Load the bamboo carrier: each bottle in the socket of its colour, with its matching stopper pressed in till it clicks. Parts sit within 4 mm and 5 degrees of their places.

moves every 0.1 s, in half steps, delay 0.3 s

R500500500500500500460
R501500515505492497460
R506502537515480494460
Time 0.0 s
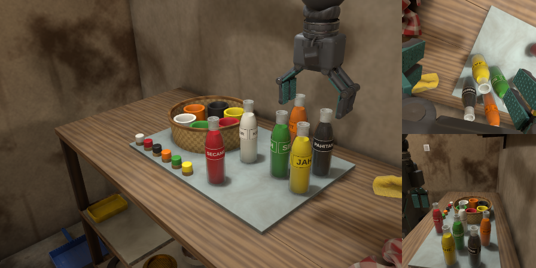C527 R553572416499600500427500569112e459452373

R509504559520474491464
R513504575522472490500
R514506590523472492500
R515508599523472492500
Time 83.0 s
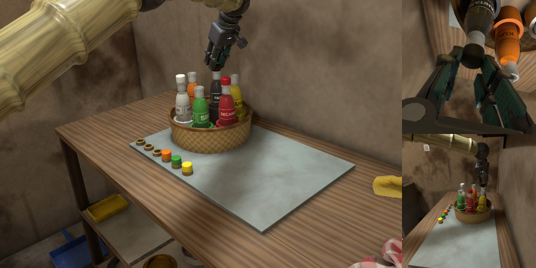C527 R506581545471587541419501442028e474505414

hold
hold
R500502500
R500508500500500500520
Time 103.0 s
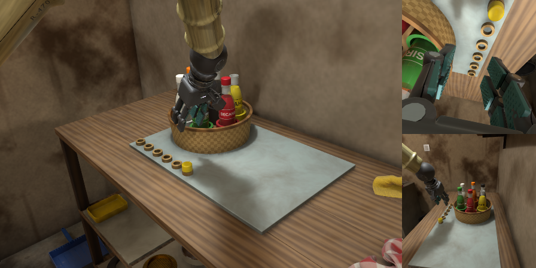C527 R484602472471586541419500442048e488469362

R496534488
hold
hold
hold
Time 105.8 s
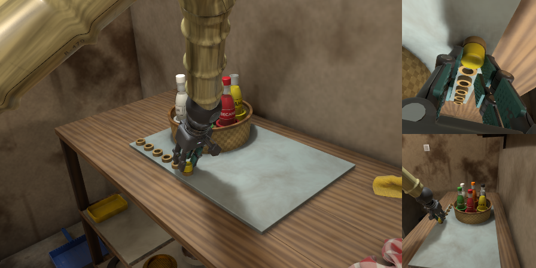C527 R480628467471587540419500442028e497484368

R508398514
R516402525e460448485
R525408539
R531410549
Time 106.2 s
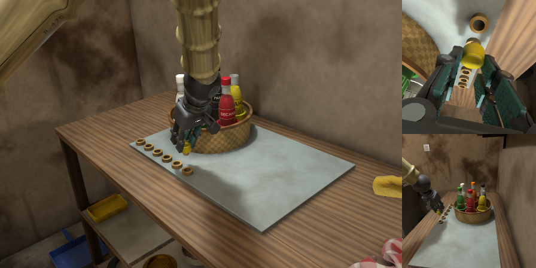C527 R481610467471587541419501442028e491473363

R536416558
R539422565
R542428573
R544434578
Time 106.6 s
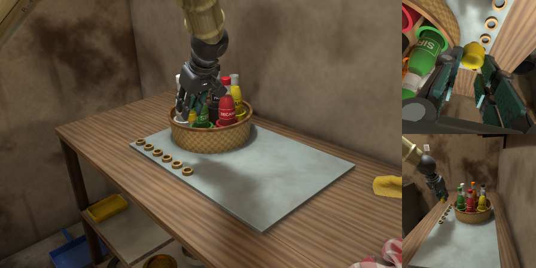C527 R487590476471587540419500442028e484464361

R545444580
R545452585e490526558
R548464585e494536565
R547476584e499546566
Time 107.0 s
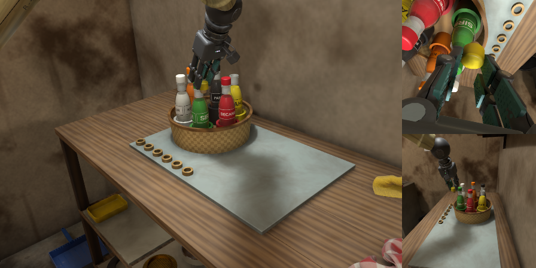C527 R496575492471587540419500441028e480465368

R548492581
R548506576
R547520570
R544530560
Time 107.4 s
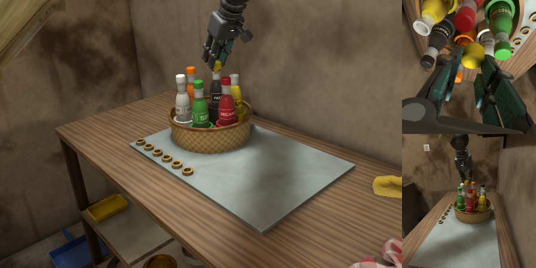C527 R506568510471587540419499441028e479473382

R535532549
R529528537
R515518519
hold
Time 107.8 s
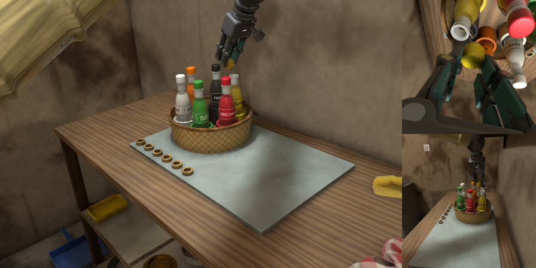C527 R516572525471587540419499441028e481488396

R500498500
hold
hold
hold
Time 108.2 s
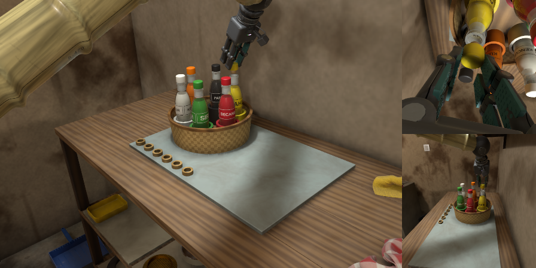C527 R519575529471587540419500442028e482496402

hold
R499504498
R500512500
R500522500
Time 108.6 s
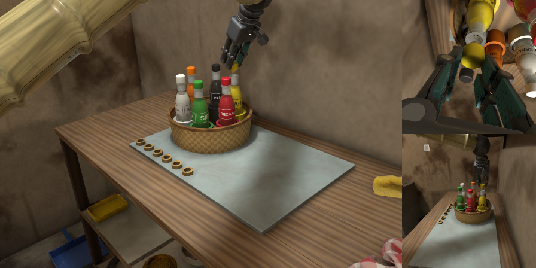C527 R519575529471587540419500442028e482496402

R500528500
R500530500
R498528501
R498530501
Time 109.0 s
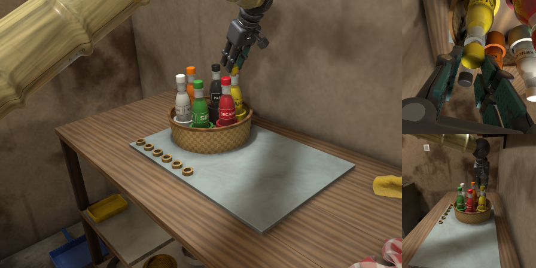C527 R519579529471587540419500442028e482497402

R498536501
R498538501
R498534501
R498522501
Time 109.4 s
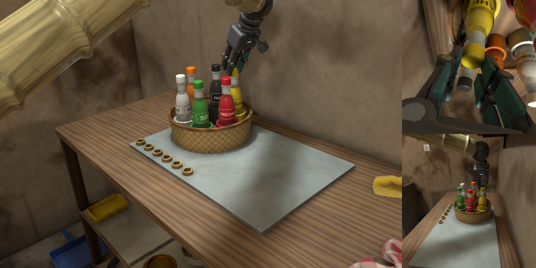C527 R519581529472587541419501442028e483498402

R498508501
R498498501
R498492501
hold
hold
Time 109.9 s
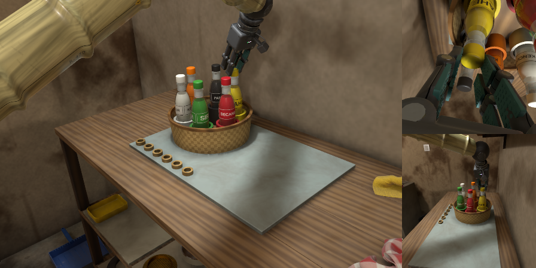C527 R519581529472587541419501442028e483498402

R499492498
hold
hold
hold
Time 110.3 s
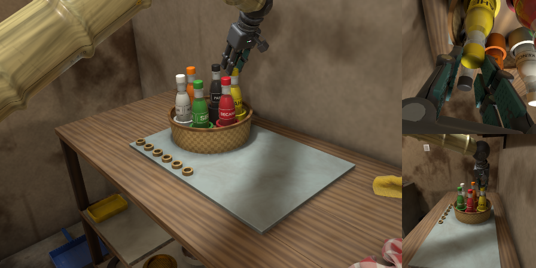C527 R519580529471587540419500442028e483498402

R499504498
R499510498500500500520
R500508500
R498506501
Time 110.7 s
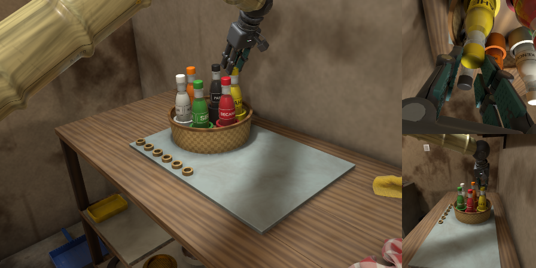C527 R519580529471587540419500442028e483498402

hold
hold
hold
R500470500
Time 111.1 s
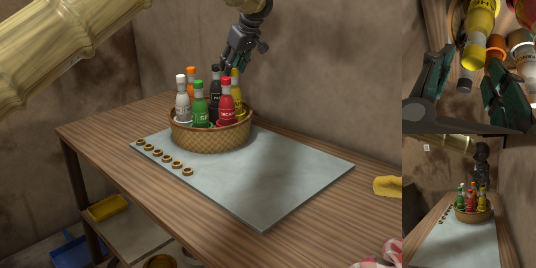C527 R519582529471587540419500442048e483498402

R498444496
R488434473
R476444447500500500540
R469452426500500500540
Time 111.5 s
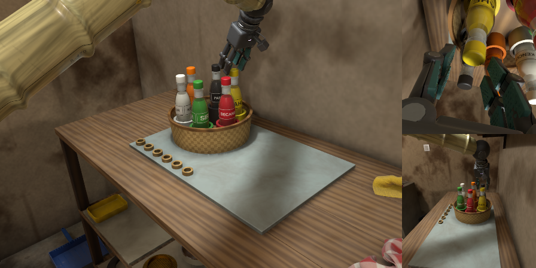C527 R520578529471587541419500442048e483498402

R464462417500500500540e491414423
R466472423498500501539
R470480436
R484492466
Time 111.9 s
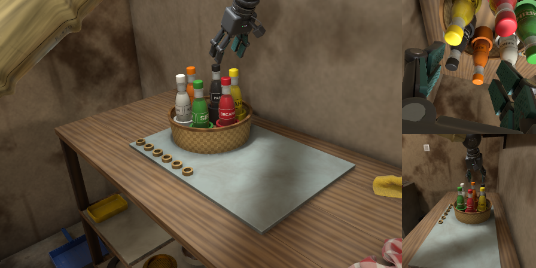C527 R514566517472587541419501442086e482483391

R496500488
hold
hold
hold
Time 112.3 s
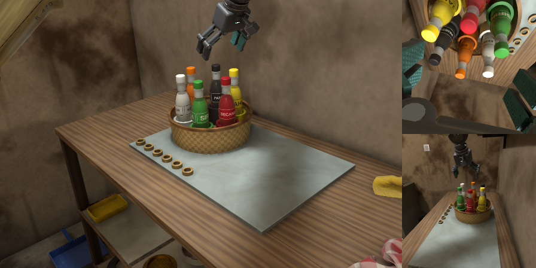C527 R509562506472587541418500442112e480471379

hold
hold
hold
hold
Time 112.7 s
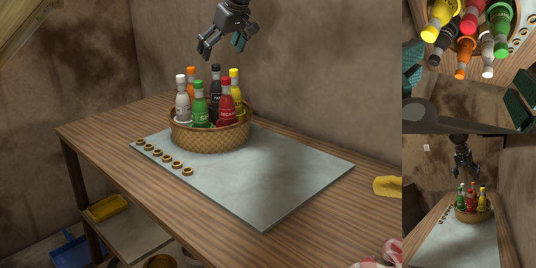C527 R509563506471587540419500442112e480471379

hold
hold
hold
hold
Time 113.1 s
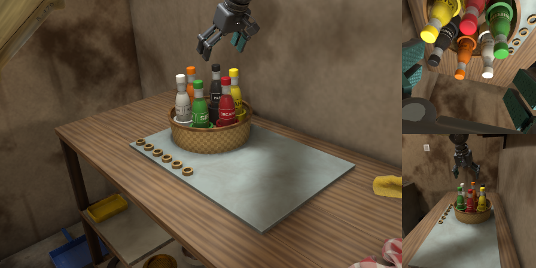C527 R509563506471587540419500442112e480471379

hold
hold
hold
hold
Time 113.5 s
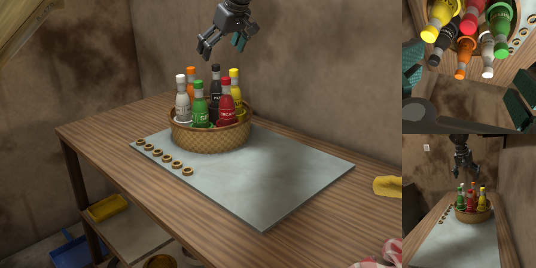C527 R509563506471587540419500442112e480471379

done
